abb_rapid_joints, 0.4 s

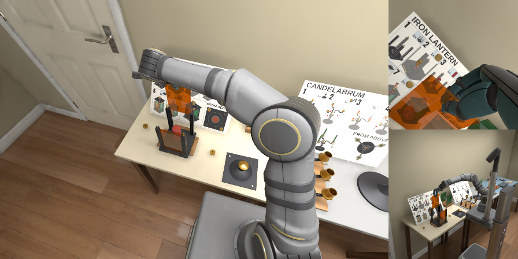R joints -21 34 49 78 -69 71 86, 453 371 309, 11 -1 -99, 99 -8 11, 0, tips 12 35 104, 21 45 105, 5 46 105. Torso joints 568. Base. Head 16 56. Camera 8 179 748, 54 15 -83, 28 -96 0
MoveAbsJ [-20.8,33.7,48.6,78.4,-69.3,71.0,86.1], vmax, fine, tool0;
g_MoveTo 0.0;
Set_thumb [12.3,35.1,104.4];
Set_index [20.6,45.0,105.1];
Set_middle [4.6,45.9,104.9];
Set_torso [568.1];
Set_base [0.0,0.0,0.0];
Set_head [16.0,56.1];

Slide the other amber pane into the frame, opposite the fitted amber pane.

MoveAbsJ [-20.5,38.4,46.0,88.2,-77.7,63.6,98.1], vmax, fine, tool0;
Set_thumb [18.4,66.2,86.4];
Set_index [16.3,29.9,97.5];
Set_middle [3.8,29.5,94.6];
Set_base [0.1,-0.1,0.0];
Set_head [16.0,56.0];
